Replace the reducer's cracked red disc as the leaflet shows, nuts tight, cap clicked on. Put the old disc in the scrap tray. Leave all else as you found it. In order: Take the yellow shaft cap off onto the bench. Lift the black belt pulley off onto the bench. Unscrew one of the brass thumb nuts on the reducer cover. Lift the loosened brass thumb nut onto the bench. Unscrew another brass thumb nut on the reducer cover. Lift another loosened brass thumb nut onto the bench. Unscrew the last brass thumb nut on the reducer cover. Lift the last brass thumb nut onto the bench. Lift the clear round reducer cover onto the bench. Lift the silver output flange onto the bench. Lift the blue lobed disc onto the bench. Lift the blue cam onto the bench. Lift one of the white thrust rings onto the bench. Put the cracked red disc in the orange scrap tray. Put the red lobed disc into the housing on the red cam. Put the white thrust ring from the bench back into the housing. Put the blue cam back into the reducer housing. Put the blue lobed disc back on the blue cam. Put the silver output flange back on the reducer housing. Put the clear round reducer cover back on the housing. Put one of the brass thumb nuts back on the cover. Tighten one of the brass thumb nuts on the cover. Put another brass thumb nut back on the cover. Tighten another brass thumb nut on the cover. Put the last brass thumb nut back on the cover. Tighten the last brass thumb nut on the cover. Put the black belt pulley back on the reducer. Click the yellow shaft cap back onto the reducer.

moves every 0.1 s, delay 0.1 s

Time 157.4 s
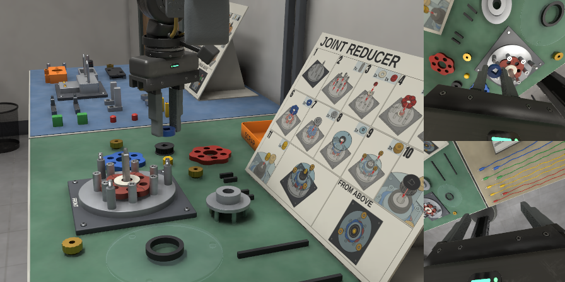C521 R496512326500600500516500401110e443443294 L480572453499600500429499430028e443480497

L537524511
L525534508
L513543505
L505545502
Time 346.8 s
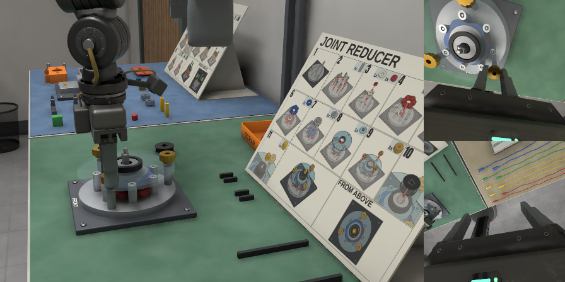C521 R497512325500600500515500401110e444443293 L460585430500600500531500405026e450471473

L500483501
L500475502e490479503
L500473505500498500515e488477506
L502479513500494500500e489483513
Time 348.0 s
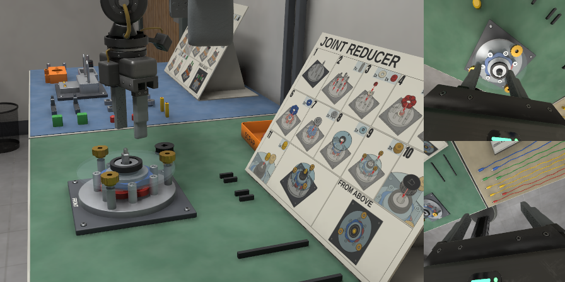C521 R497512325500600500515500401110e444443293 L465573457500600499565500424055e438468502

L508500546500480500500
L509500545500480500500
L509500546501480500500e483514528
L509500545501481500500
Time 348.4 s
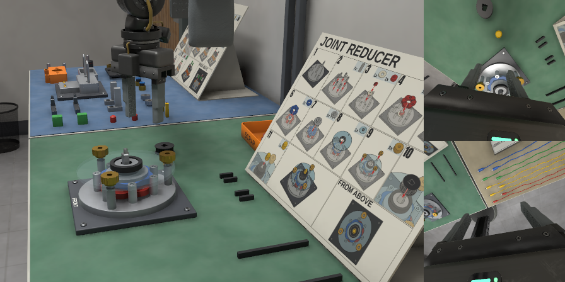C521 R497512325500600500515500401110e444443293 L468573477500600499584500446055e431473516

L508501546501480500500
L508502543500481499500
L507506540500482499500
L506517532501486500500
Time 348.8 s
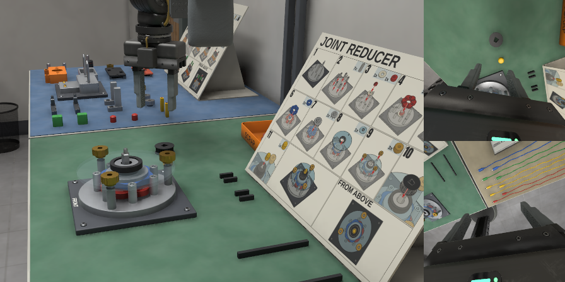C521 R497512325500600500515500401110e444443293 L471573493499600500595501469055e424478525

L505529523501490500500
L503538512500495500500e504532506
L501540505500498500500
L500533502
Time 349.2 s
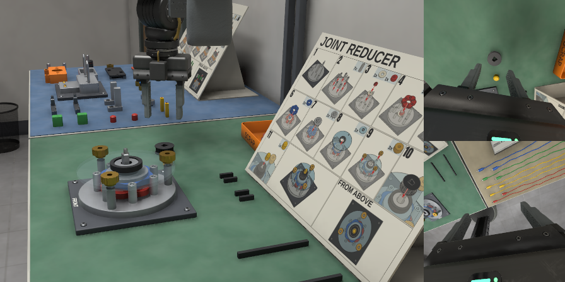C521 R497512325500600500515500401110e444443293 L474584505499600500599500487055e424487528

L500523500
L499511499
hold
L500500500
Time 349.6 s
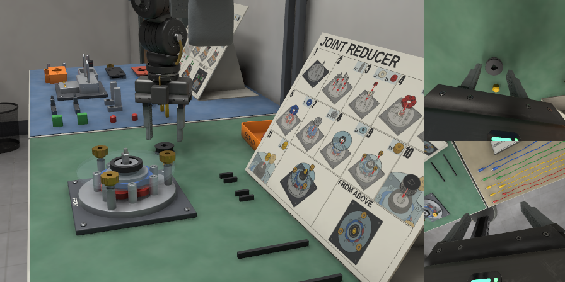C521 R497512325500600500515500401110e444443293 L474594506499600500599501487055e426494528

hold
L500501501
L499506500
L499512499
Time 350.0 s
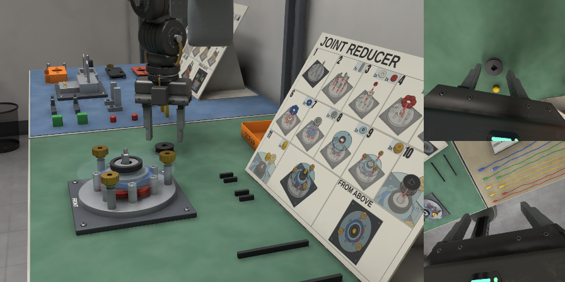C521 R497512325500600500515500401110e444443293 L474595506500600500599500487055e426494528

L499515499
L500513500
L500508500
hold
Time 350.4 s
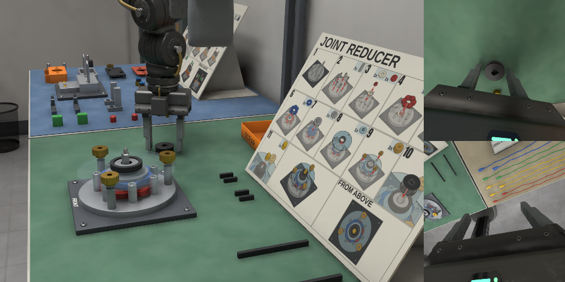C521 R497512325500600500515500401110e444443293 L473600506499600500599501488055e427498528

hold
L499499500500499499460
L500500500500499499460
L500500500500500500460
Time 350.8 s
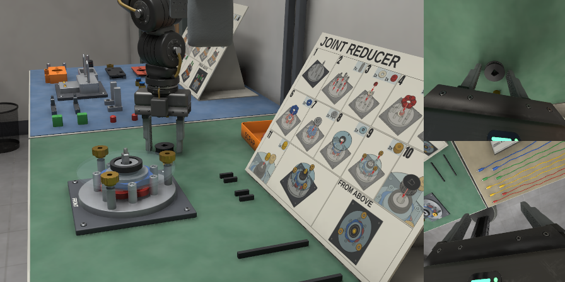C521 R497512325500600500515500401110e444443293 L473600506500600500599500488050e427498528

L500500500500500500460
L500499500500500500490
L500491500500500500490
L500481500500500500490
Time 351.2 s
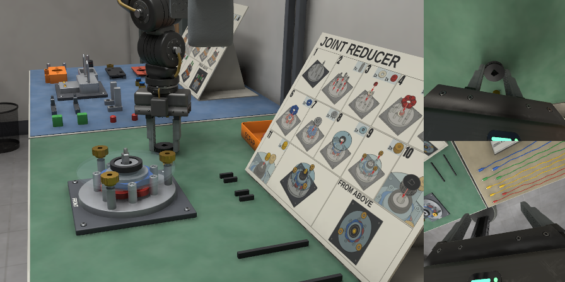C521 R497512325500600500515500401110e444443293 L473600506500600500599500488040e426498528

L500467500
L499457499
L499451495500499501500
L498453491500496501500
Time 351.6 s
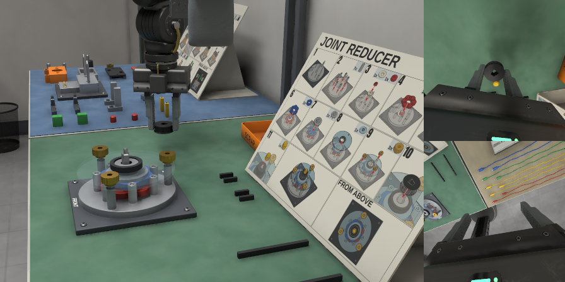C521 R497512325500600500515500401110e444443293 L473588506501600500599499488040e424491530

L497464482500491501500
L496476473500487500500e504484491
L494489465500484500500
L493496460500482500500
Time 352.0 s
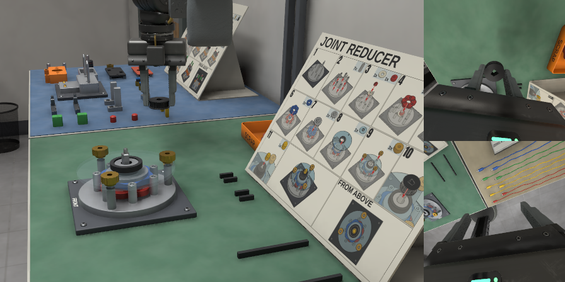C521 R497512325500600500515500401110e444443293 L472572497500600500600500503040e423482528

L492500458500480501500
L492500458500480500500
L492500458500480500500
L492500457499480500500e518497478
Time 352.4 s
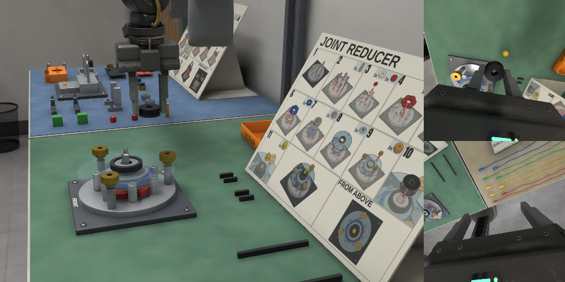C521 R497512325500600500515500401110e444443293 L469572482500600501596500527040e429482522

L492500457499479500500e518490474
L492499458500480500500e518489471
L492500458500480500500e518494472
L493500460499481500500
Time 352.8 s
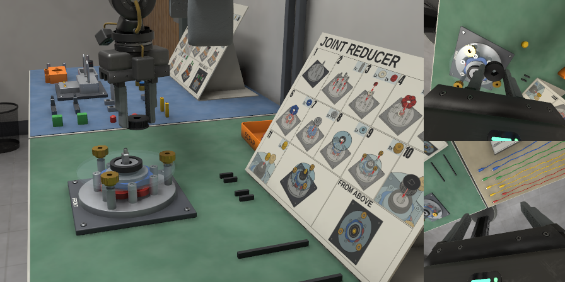C521 R497512325500600500515500401110e444443293 L465572462500600501582500557040e437479511

L494500467499484500500
L495501475500487500500
L497506484500492500500
L499509492500496500500
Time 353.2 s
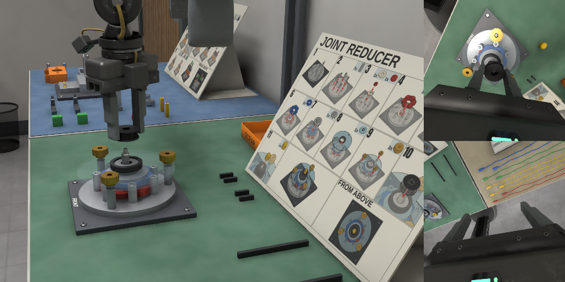C521 R497512325500600500515500401110e444443293 L463572450500600500569500572040e443479502

L499508497
hold
hold
hold
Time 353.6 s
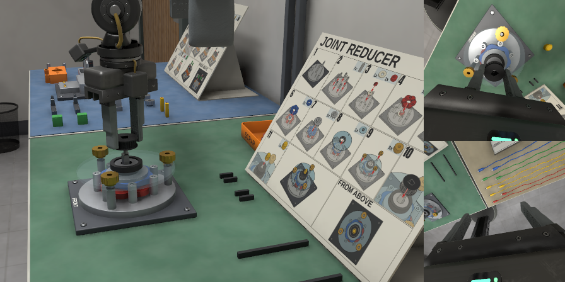C521 R497512325500600500515500401110e444443293 L463575448500600500567500575040e445481500

L500499500
hold
L500502500
L500508500
L500512500
L500512500
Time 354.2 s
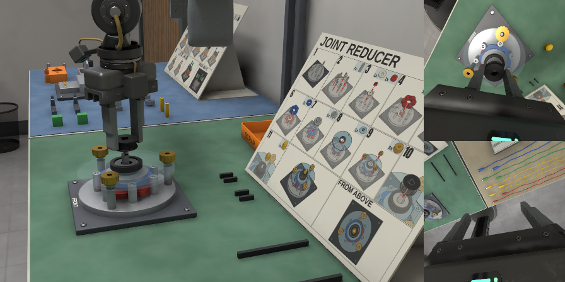C521 R497512325500600500515500401110e444443293 L463576447500600500567500575040e445482500

L500510500
L500509500
L500508500500498500500
L500506500500496500500
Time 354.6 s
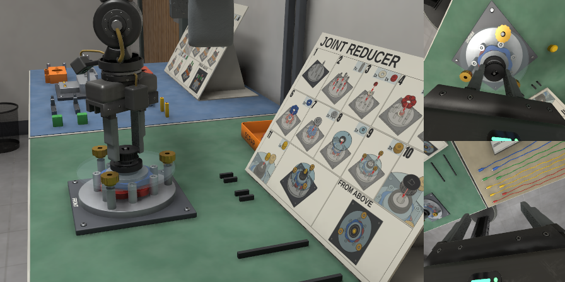C521 R497512325500600500515500401110e444443293 L463581447500600500567500575040e446486499

L500503500500499500500
L500501500500505500500
hold
L500500500500498500500
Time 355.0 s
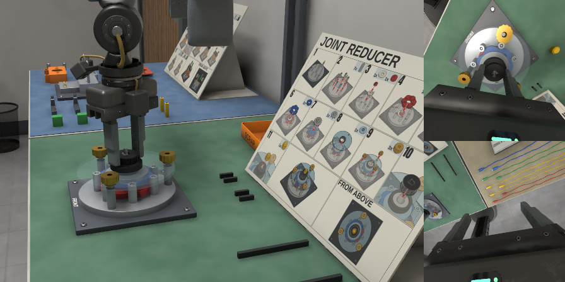C521 R497512325500600500515500401110e444443293 L463583447500600500567500574040e446487499

L500500500499495500500
L500500501499499500500
L500501500500502500500
hold
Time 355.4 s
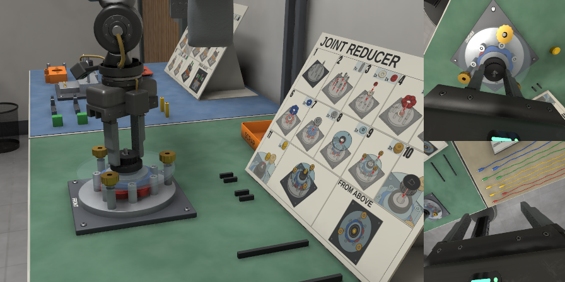C521 R497512325500600500515500401110e444443293 L463583447500600500565500576040e446487500

hold
L500501500500500500515
hold
hold
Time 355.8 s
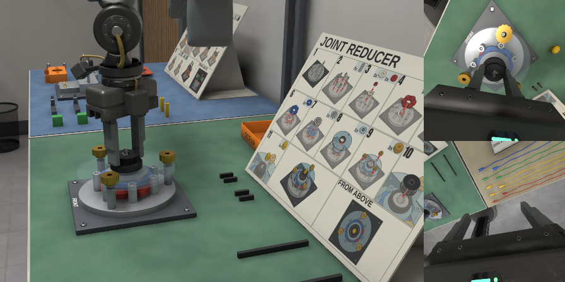C521 R497512325500600500515500401110e444443293 L463583447500600500566500575040e446487499

hold
L500498500
L500491500
L500483501e496485500
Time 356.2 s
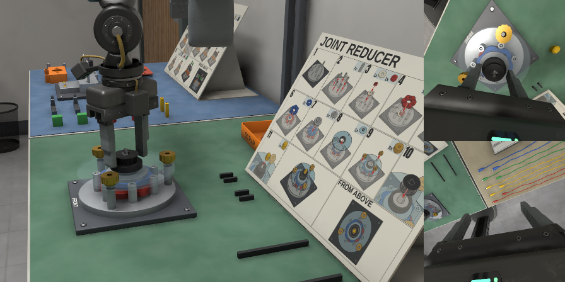C521 R497512325500600500515500401110e444443293 L463582448500600500566500575055e446487499

L501477505
L503477513500500500480
L509485527
L514493540
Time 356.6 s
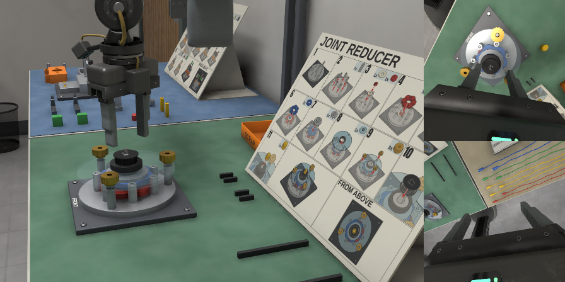C521 R497512325500600500515500401110e444443293 L464574451500600500566500575055e443481502

L516499548
L517500552
L518502553500500500500e482503525
L517506550e485504520
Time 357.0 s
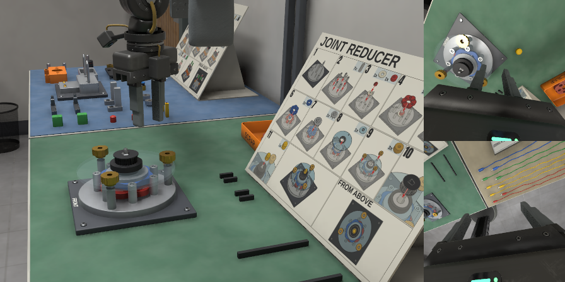C521 R497512325500600500515500401110e444443293 L471573471500600500566500575035e436481513

L514517542e491510515
L511529533
L506539520
L503541509
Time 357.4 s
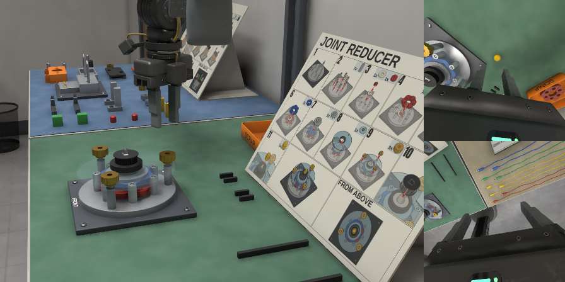C521 R497512325500600500515500401110e444443293 L476581487500600500566500575035e432485520

L501534501
L500523499
L499511499
L499504500
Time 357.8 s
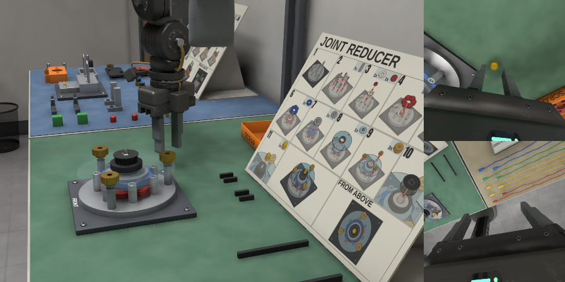C521 R497512325500600500515500401110e444443293 L477593488500600500566500575035e434494520

hold
hold
L500506499
L499513499
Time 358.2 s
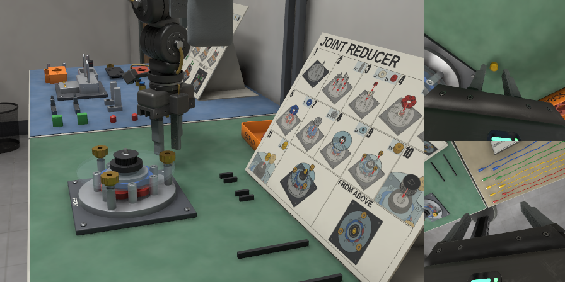C521 R497512325500600500515500401110e444443293 L477595489500600500566500575035e434495520

L499516499
L500514500
L500509501
hold
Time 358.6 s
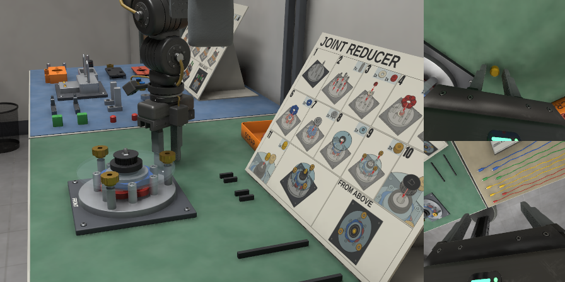C521 R497512325500600500515500401110e444443293 L477601488500600500566500575035e435499519

hold
L500499499500500500464
hold
L500500500
hold
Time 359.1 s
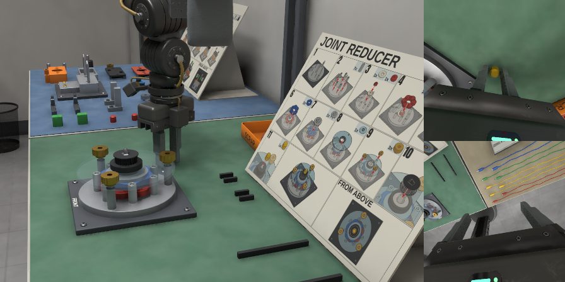C521 R497512325500600500515500401110e444443293 L477601488500600500566500575021e435499519

L499499500
L500492500
L500482500
L500468500
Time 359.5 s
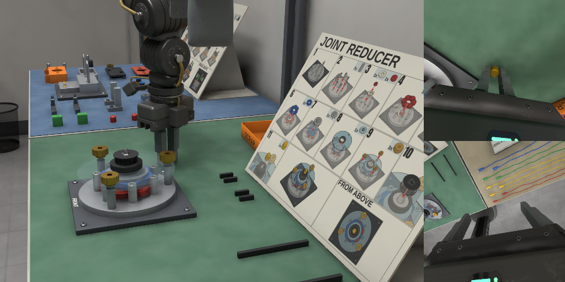C521 R497512325500600500515500401110e444443293 L477600488500600500566500575019e435498520

L499458499e493471502
L498452495e493468500
L496453488e494468497
L492463476
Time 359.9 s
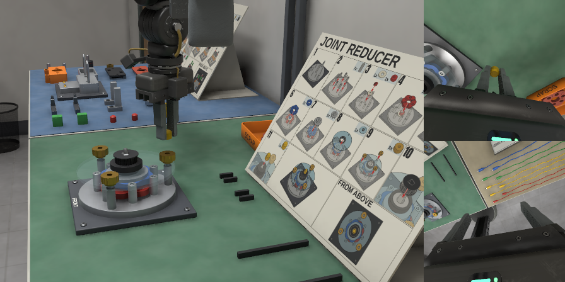C521 R497512325500600500515500401110e444443293 L476584488501600500566500575019e432488521

L488475465
L485488455
L484496451
L483500449
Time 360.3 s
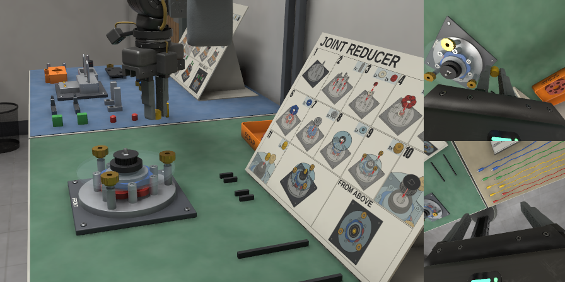C521 R497512325500600500515500401110e444443293 L472573474500600500566500575019e434480516

L483500451
L485500457
L488501463e514498475
L492506476e510501482
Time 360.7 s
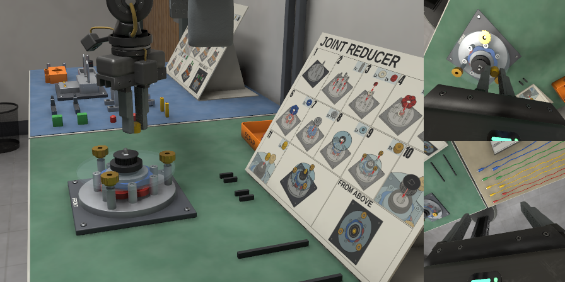C521 R497512325500600500515500401110e444443293 L465573454500600501566500575019e441480505

L496510488
L498508496
hold
hold
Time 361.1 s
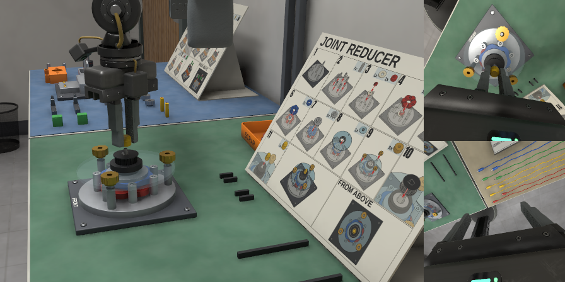C521 R497512325500600500515500401110e444443293 L463575447500600500566500575019e444481500

hold
L500503499
L500506500
L500507500
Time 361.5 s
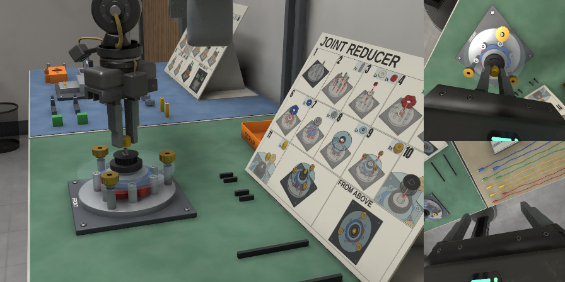C521 R497512325500600500515500401110e444443293 L463576447500600500566500575019e445482500

L500505500
L500503500
hold
hold
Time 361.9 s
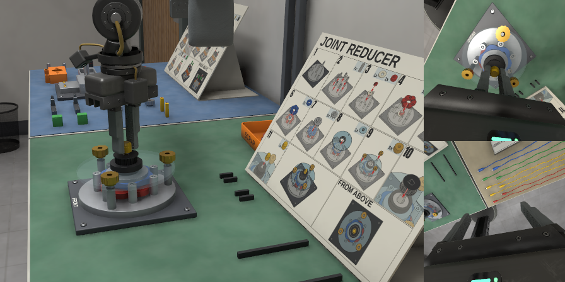C521 R497512325500600500515500401110e444443293 L463578447500600500566500575019e445483500

hold
L499503500
L499505500
L500505500
L500506500
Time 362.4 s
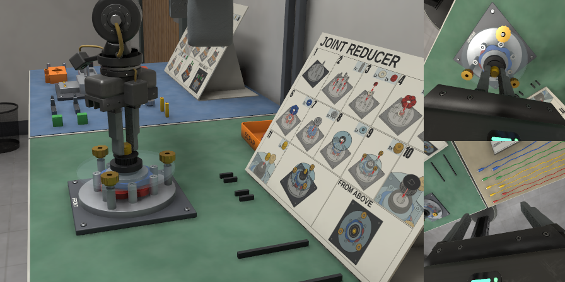C521 R497512325500600500515500401110e444443293 L463579447500600500566500575019e445484500

hold
hold
hold
L500504500
L500502500
